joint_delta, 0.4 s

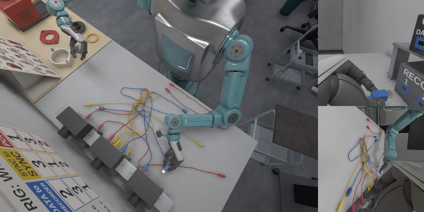R joints 110 88 -99 101 140 -61 -129, 498 -368 178, 65 24 -72, -35 94 0, 12, tips 16 28 124, 15 66 125, 7 43 74. L joints 42 33 -46 103 -21 -95 140, 616 308 39, 77 4 -64, -5 -99 -11, 3, tips 19 -34 124, 18 -58 125, 7 -46 62. Torso joints 195. Base. Camera 658 250 809, -31 -20 -93, -62 78 4

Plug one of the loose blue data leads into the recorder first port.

R500500500500500500500499t500500500i500499500m500500500 L536461524403515543508497t502482494i502518492m500501499 B500500500
